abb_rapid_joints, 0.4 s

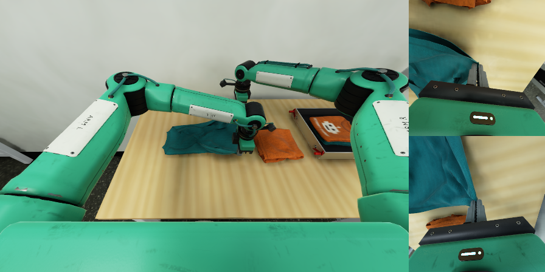R joints 95 27 -106 72 98 -79 -44, 715 -177 108, 0 0 -100, 100 -2 0, 2. L joints 91 -3 -101 93 -90 79 5, 458 -153 84, 0 0 -100, -100 2 0, 3. Torso joints 600. Base. Head 0 50. Camera 134 -2 586, 64 0 -77, 0 -100 0
T_ROB_R: MoveAbsJ [95.5,26.8,-105.9,72.4,98.3,-78.7,-44.4], vmax, fine, tool0;
T_ROB_R: g_MoveTo 2.4;
T_ROB_L: MoveAbsJ [91.2,-2.8,-100.7,93.0,-89.7,79.4,4.7], vmax, fine, tool0;
T_ROB_L: g_MoveTo 3.1;
Set_torso [599.7];
Set_base [0.0,0.0,0.0];
Set_head [0.1,50.1];

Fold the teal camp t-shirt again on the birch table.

T_ROB_R: MoveAbsJ [95.8,26.5,-105.5,72.2,98.5,-79.3,-44.4], vmax, fine, tool0;
T_ROB_R: g_MoveTo 0.0;
T_ROB_L: MoveAbsJ [92.0,-2.5,-100.0,93.9,-89.0,80.1,5.2], vmax, fine, tool0;
T_ROB_L: g_MoveTo 0.0;
